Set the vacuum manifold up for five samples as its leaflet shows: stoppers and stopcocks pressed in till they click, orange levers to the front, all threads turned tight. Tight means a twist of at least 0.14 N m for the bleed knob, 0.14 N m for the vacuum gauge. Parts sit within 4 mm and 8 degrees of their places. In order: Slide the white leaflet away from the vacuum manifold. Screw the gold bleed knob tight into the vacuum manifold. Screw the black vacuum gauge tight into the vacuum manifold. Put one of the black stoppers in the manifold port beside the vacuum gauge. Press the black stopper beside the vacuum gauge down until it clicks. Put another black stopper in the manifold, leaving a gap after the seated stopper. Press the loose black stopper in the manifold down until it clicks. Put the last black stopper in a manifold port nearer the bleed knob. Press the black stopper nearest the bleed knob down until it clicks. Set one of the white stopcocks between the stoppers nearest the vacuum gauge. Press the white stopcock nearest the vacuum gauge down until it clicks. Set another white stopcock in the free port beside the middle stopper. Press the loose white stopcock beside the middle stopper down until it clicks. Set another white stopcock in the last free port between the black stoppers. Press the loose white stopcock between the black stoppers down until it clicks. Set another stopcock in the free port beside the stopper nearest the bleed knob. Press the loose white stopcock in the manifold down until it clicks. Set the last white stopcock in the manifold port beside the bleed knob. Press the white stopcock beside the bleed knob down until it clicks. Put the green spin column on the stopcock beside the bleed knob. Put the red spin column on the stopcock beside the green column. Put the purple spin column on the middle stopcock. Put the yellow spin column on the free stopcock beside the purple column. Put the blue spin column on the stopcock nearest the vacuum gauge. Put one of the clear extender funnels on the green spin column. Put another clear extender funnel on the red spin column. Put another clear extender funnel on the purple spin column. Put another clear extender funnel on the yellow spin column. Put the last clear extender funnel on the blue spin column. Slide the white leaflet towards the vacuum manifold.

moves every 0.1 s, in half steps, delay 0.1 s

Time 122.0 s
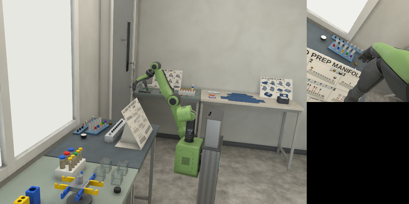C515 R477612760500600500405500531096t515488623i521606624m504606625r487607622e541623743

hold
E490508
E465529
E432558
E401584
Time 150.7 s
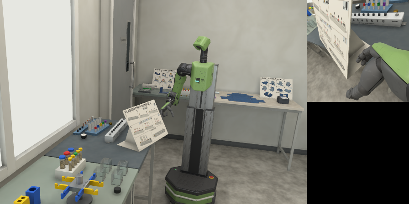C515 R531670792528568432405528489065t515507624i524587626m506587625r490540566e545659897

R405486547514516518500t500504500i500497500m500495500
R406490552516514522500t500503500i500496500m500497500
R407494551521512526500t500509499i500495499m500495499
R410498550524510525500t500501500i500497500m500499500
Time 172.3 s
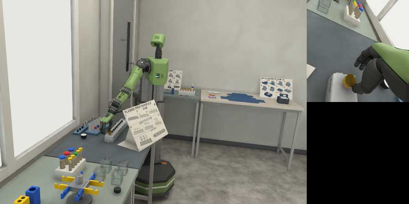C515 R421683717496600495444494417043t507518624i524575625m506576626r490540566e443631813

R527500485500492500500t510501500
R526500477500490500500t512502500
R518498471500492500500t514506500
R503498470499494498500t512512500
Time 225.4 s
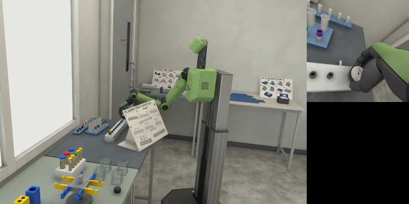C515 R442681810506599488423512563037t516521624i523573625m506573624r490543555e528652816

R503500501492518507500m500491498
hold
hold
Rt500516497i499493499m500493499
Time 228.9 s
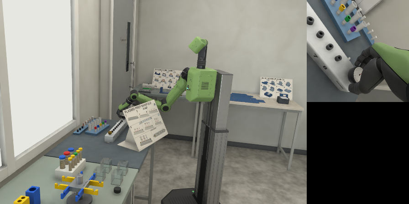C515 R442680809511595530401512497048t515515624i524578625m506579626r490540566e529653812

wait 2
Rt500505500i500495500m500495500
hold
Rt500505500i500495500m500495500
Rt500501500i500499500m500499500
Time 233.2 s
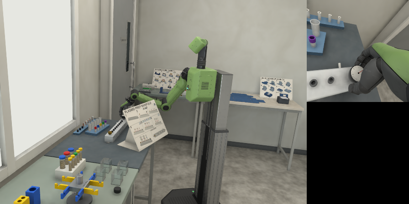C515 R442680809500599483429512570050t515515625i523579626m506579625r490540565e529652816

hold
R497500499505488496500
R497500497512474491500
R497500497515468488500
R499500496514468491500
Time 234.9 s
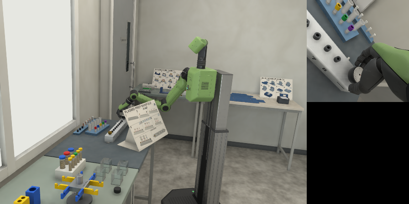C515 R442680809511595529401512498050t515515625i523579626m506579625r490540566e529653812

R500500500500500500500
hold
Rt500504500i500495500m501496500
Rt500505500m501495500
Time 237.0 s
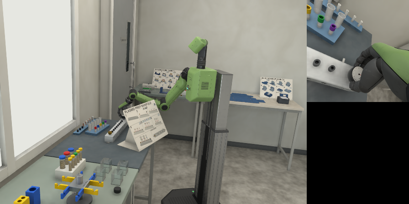C515 R442681809514599501410512543037t516520624i524572625m506573624r490542556e527651814

R503500501486534508500i498489498
R503500501486532509500t502518496i498490498
R504500500486532509500t502517496
R504500500486530509500t503515497i499491498m500493499
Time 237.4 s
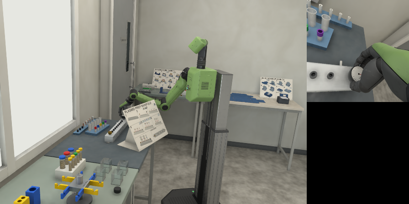C515 R442681809506599489423512562037t514521624i524572626m507573625r490543556e528652815

R503500501492518507500t503514497i499492498
R502500499497506503500t504513498m499493499
Rt504512498m499494499
Ri498493499
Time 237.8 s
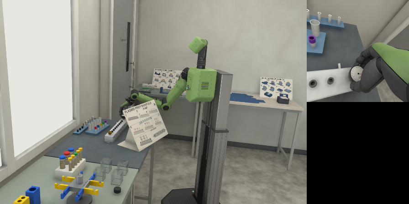C515 R442681809500599483429512570037t514520624i525572625m506574625r490543556e530652816

Rt503509499i498495499m500495499
Rt501503500i500498500m500498500
Rt500499500i501501500m500501500
Rt500498500i501502500m500502500
Rt500497500i500503500m500503500
Rt500496500i500504500m500504500
Rt501496500i499505500m500504500r500498504
Rt501498500i499503500m500502500r500497506
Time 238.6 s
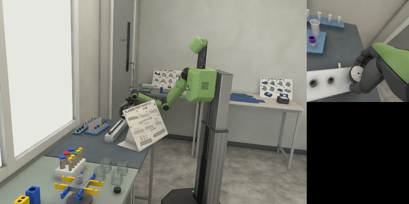C515 R442681809500599483429512570048t514516624i525577626m506579625r490542557e529652816

Rr500498508
Rm500499500
Rr500500504
hold
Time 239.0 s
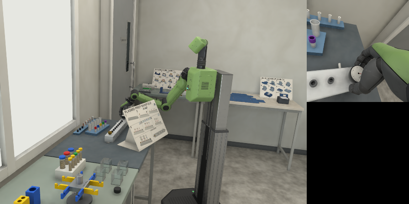C515 R442681809500599483429512570049t514515624i524579626m506579625r490540565e529652816

hold
R499500498507488495500
R499500496511474489500
R497498497515468488500
R497498497514468491500
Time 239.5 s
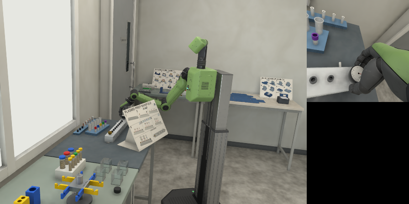C515 R442681809507599489422512561049t514515624i524579626m506579625r490540566e528652815

R499500496514468491500
R500500496514468492500
R500500496515466494500
R499500496515466494500
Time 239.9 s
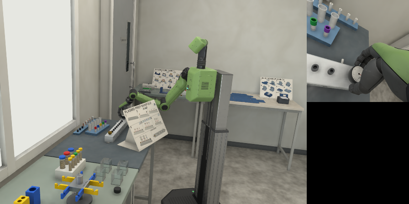C515 R442680809514599502410512542049t514515624i524579626m506579625r490540566e527651814

R500500496513468495500
R500500496514468497500
R500500496514466497500
R500500496516466496500
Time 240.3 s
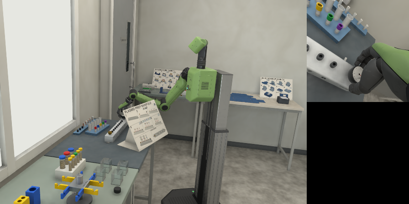C515 R442681809515598516403512520049t514515624i524579626m506579625r490540566e527652813

R500500496515468499500
R502500495513470499500
R501500497509482501500
hold
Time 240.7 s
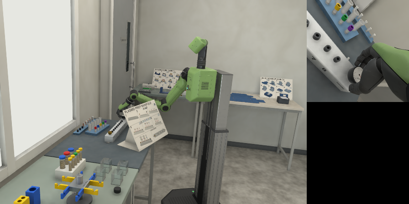C515 R442680809511595529401512499049t514515624i524579626m506579625r490540566e529653812

R500500500500500500500
hold
Rt501504500i500495500m500496500
Rt501505500i500494500m500495500
Rt500505500i500494500m500495500
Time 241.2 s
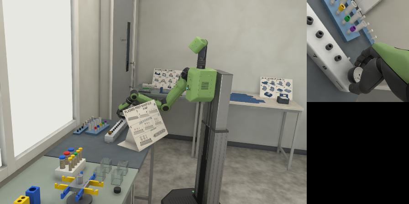C515 R442680809511595530401512498043t515518625i524575626m506576625r490540566e529653812

R500502500t500504500m500496500
Rt500507499i499495499m500497499
Rt501516497i499491498m500493498r500500497
Rt502523494i499488497m499490496
Rr500500497
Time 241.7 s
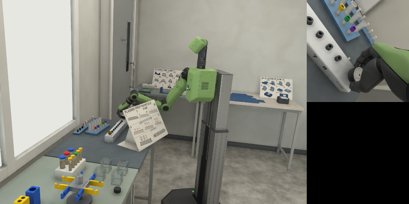C515 R442681809511595530401512498037t515520624i524572625m506573625r490540563e529653812

Rt502523494i498487497m500489497r500500497
R500500500494512500500
R499498503487526501500t501522495r500500497
R500498504485534499500t502520495i499488497m500490497r500501497
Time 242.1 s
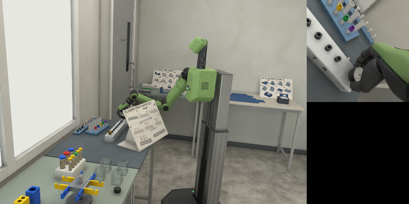C515 R442681809513596524401511506037t513521624i524572625m507573625r490540560e528653813

R500498504485534501500t504518496i499490498m499491498
R500498506486534503500t505516497i499492498m499492498r500501498
R502498506486534503500t506514498i498493499m499493499r500501498
R502500506486534503500t506513498i498494499m500494499
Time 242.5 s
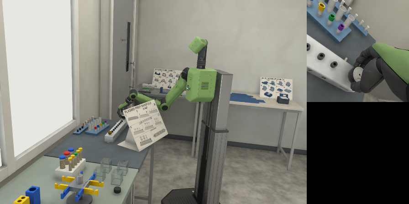C515 R442681809515598510405512529037t512520624i525572625m506573625r490541557e527652813

R502500506487534505500t506512498r500501499
R504500505485536506500t506511498m500494499r500502499
R504500505485534506500t507510498i499495499m499495499
R504500505486534508500t507509499m499494499
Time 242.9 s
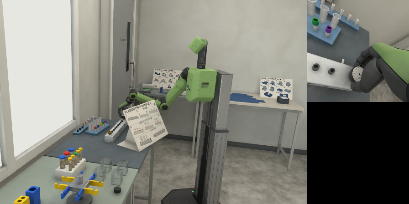C515 R442681809511599496414512550037t512520624i524572625m507574625r490543556e527651814

R504500505486534509500t508511498i499494499m499493498
R507500506486534509500t504514498i498492499m499491498
R507500506486530509500t503515497m499490497
R506500504491520505500
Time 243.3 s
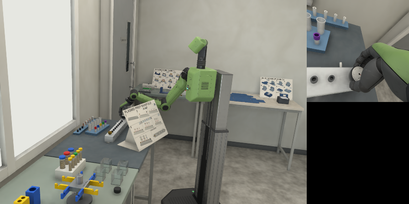C515 R442681809501599484427512568037t515521624i524571626m506574625r490544556e529652816

Rt504512497i499494498m500492498
Rt505510498m500493498
Rt505509499i499495499m499493499
R502498499500500500500t505511498m499491498
Rt504511498
Ri498494499
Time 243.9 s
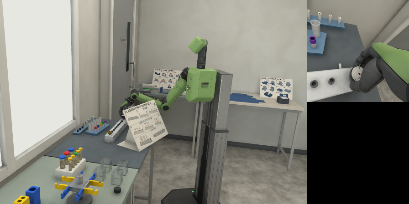C515 R442680809500599483429512570037t515521624i525571626m506575625r490544556e529652816

hold
R502498499500500500500 B500500500
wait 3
Rt504510498m500492498
Rt502505499i499497499m500496499
Rt500499500i500501500m499500500
Rt500498500i500502500m500502500
Rt500497500i500503500m500503500
R500500500t500496500i500504500m500503500
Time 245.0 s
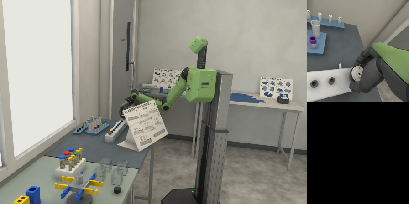C515 R442680809500599483429512570042t515519624i525574626m506577625r490544556e529652816

Rt500496500i499507500m500504500r500499503
Ri499505500m500501500r500497506
Ri499502500r500497506
Rr500498506
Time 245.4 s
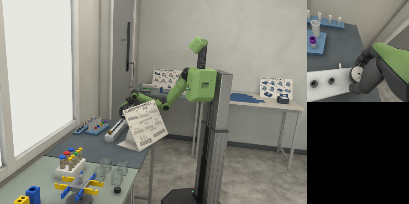C515 R442681809500599483429512570049t515515624i524580626m506580625r490541561e529652816

Rm500499500r500500505
hold
Rr500500502
hold
R500500500505492496500
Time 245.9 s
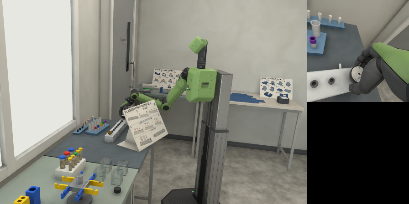C515 R442680809500599483429512570049t515515624i523579626m506579625r490540566e529652816

R502500499510480492500
R499500498513472489500
R499500498515468488500
R499500496514466491500
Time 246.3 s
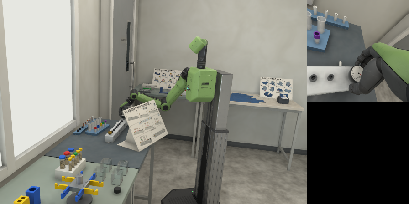C515 R442681809508599491420512559049t515515624i523579626m506579625r490540566e527652815

R499500496514466492500
R499498496514468492500
R500498496513468495500
R500500496513468495500
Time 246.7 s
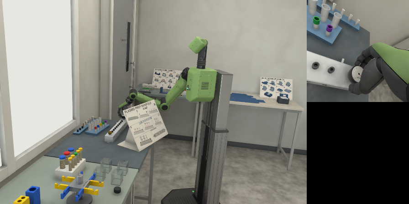C515 R442680809515599504409512539049t515515624i523579626m506579625r490540566e527651814

R501502497513468495500
R501500497514468497500
R500500496515466499500
R500500496515466499500
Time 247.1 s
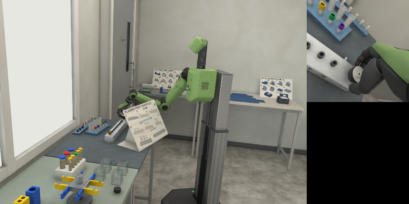C515 R442680809515597518402512517049t515515624i523579626m506579625r490540566e528652813

R502500495515468499500
R501500497513476499500
hold
hold
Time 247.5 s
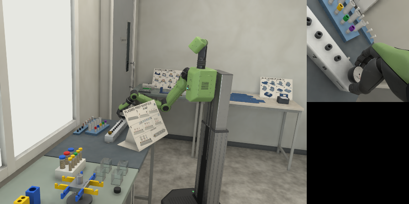C515 R442680809511595530401512498049t515515624i523579626m506579625r490540566e529653813

Rt500501500i500499500m500499500
R501502497t500505500i500495500m500495500
R501502497500500500500m500495500
Rt500504500i500494500m500495500
R500500500t500499500i500498500m500499500
